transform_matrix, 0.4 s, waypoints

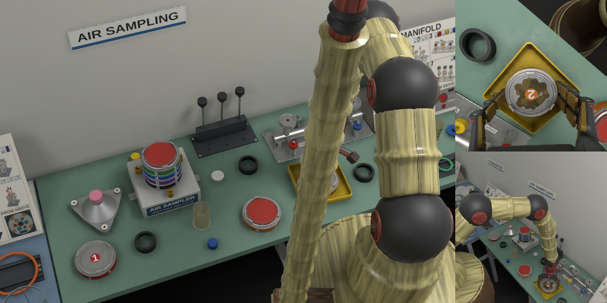R 558 26 18, 0 0 -100, -85 52 0, 107. Base. Camera -508 321 1500, 62 -1 -78, -2 -100 1
matrix: -0.521 -0.854 -0.001 0.558 -0.854 0.521 0.002 0.026 -0.001 0.002 -1.000 0.018; gripper: 0.107
base: 0.000 0.000 0.000

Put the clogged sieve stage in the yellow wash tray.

matrix: -0.517 -0.856 0.001 0.558 -0.856 0.517 0.000 0.026 -0.001 -0.001 -1.000 0.016; gripper: 0.122
